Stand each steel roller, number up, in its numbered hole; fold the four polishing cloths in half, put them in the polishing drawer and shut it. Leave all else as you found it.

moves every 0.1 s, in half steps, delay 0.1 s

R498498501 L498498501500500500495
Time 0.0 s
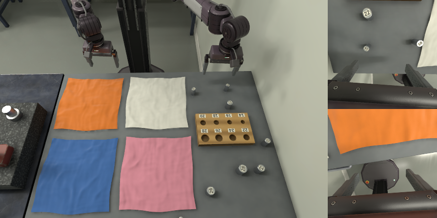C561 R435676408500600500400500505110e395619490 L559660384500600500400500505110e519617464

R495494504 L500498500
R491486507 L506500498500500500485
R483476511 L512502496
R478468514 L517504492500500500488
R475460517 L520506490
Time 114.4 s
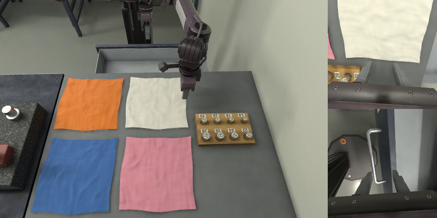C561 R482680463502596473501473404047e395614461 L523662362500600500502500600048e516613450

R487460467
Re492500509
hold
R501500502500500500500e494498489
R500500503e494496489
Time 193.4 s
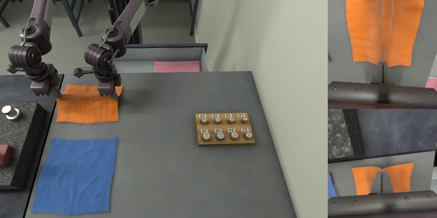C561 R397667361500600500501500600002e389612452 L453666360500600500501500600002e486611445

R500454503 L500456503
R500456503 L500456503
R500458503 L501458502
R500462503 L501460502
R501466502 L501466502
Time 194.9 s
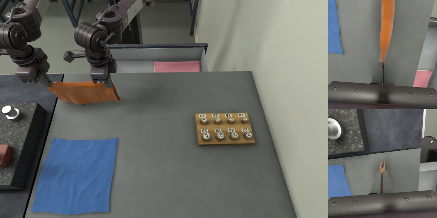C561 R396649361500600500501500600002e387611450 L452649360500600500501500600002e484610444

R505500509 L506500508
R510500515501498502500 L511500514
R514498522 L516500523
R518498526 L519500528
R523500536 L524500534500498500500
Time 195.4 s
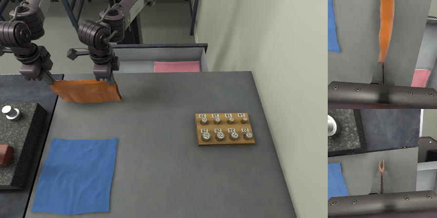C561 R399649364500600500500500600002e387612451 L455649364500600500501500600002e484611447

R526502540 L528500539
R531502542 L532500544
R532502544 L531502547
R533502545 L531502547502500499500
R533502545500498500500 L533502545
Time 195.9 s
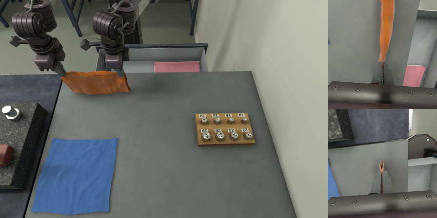C561 R407650375500600500501500600002e386615459 L463649375500600500500500600002e487616458

R531500547 L533502545
R531500547 L531502547
R532502544 L531500547
R532502544 L533500548500498500500
R531502547 L531502547
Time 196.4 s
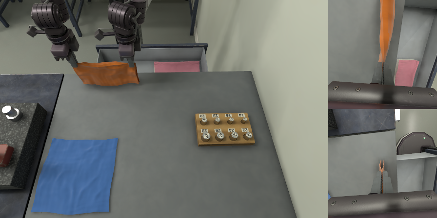C561 R415650386500600500500500600002e384617467 L471650386500600500500500600002e490618471

R529504546 L531504547
R529508546 L527508547
R526512546 L525512549
R521518547 L523516548
R517524545 L517522545
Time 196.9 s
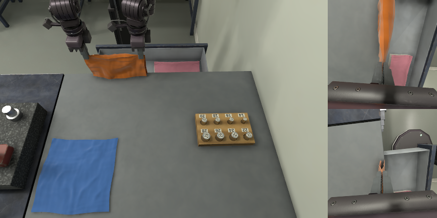C561 R424653399499600500499500600002e382618475 L480652400500600500499500600002e492618485

R511534537 L514534537
R508542527 L512544529
R504550515 L506550518
R502552506 L503552508
R500552503 L501552502
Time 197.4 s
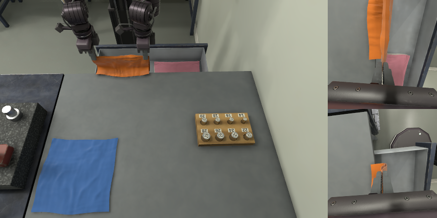C561 R427664407500600501500499600002e380619482 L483664408500600500499500600002e496617496

R498552501 L498552501
R498550501 L500550503
R498544504 L500544503500500500500
R498536504 L500536503
R498530501 L500530503
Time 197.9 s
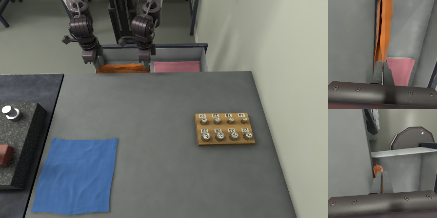C561 R427678407500600501500499600002e384619485 L483678407500600501499499600002e500617495

R498522501 L501522502
R498514501 L500516500
R498506501
L500500503
hold
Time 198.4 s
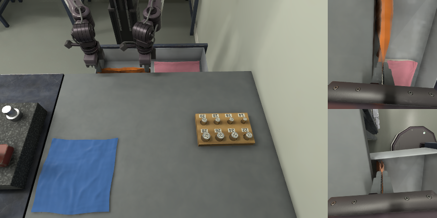C561 R427683407500600500499500600002e386619486 L483683407500600501499499600002e502617494

hold
hold
hold
hold
hold
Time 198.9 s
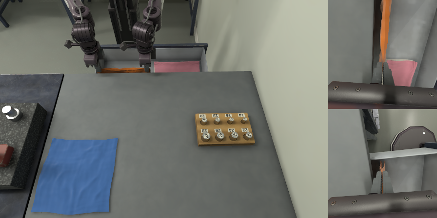C561 R427683407500600500499500600002e386619486 L483683407500600501499499600002e502617494

hold
hold
hold
hold
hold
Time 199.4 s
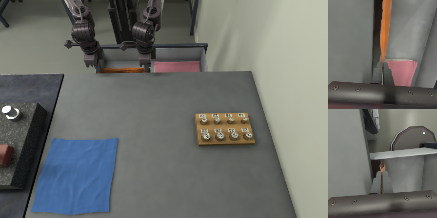C561 R427683407500600500499500600002e386619486 L483683407500600501499499600002e502617494

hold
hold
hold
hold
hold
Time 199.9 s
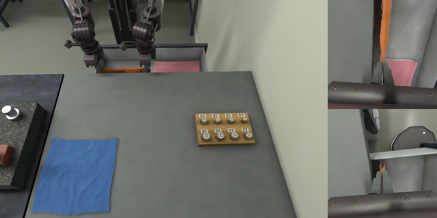C561 R427683407500600500499500600002e386619486 L483683407500600501499499600002e502617494

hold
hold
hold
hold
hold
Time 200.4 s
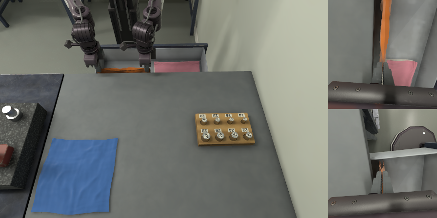C561 R427683407500600500499500600002e386619486 L483683407500600501499499600002e502617494

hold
R498502501 L500502503
R498506501 L500506503
R498510504 L500510503
R499514508 L501514504
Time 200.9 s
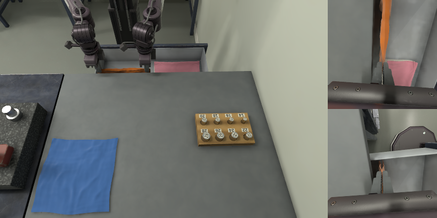C561 R427684407500600500500499600002e386619486 L483684408500600501499499600002e503617494

R500516513 L500516510
R500516516 L500516516
R499516521498498501500 L499516521
R499514524 L500514526
R497514525 L500514526
